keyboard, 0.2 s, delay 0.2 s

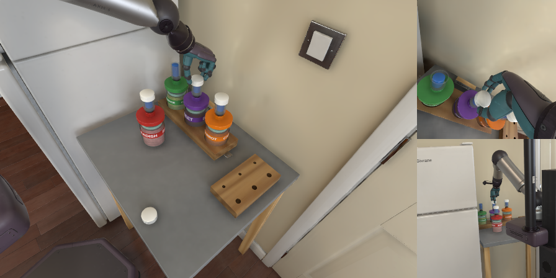R -5 415 633, 0 100 1, 81 -1 59, 39, tips 15 17 125, 24 71 126, 6 71 125, -10 43 55, -22 42 51. Camera 630, 5 74 67, 100 -7 0

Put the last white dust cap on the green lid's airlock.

> a10 r12 s33 z24 thumb 0 4 0 index 0 -1 0 middle 0 -1 0 ring 0 -1 3 little 1 -1 3
